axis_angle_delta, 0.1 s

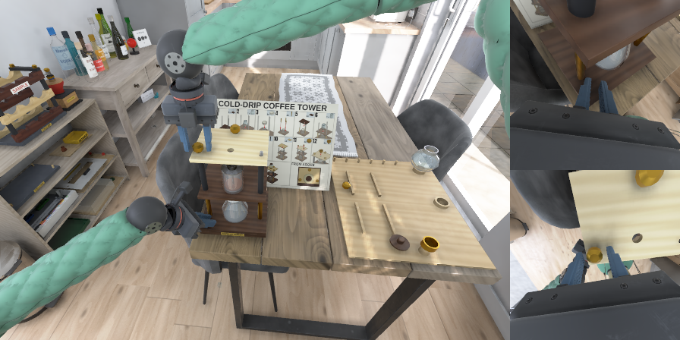R 656 85 294, 1 0 -100, -8 -100 0, 42. L 623 86 43, 41 -59 -70, -82 -58 0, 16. Base. Camera 145 -5 652, 75 -7 -66, -9 -100 0

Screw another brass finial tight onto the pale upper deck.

right position: 0.1 0.0 0.0; rotation: 0.00 0.00 1.00 25.5
left position: 0.0 0.0 -0.6; rotation: 0.67 0.74 0.03 0.7
base: 0.0 0.0 0.0
